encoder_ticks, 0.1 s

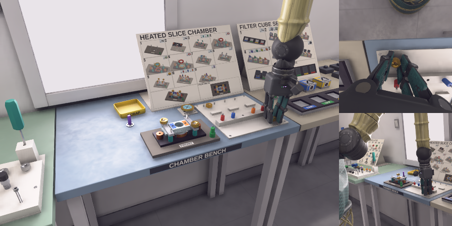R joints 150 29 -39 138 -32 -1 43, 353 -520 22, 0 0 -100, 84 54 0, 20. Torso joints 602. Base. Camera 298 285 440, 44 -76 -48, -87 -49 -2
3749,2373,1610,3623,1682,2041,2538,20,602,0,0,2048

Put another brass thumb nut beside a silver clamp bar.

3782,2365,1600,3630,1677,2017,2529,0,602,0,0,2048
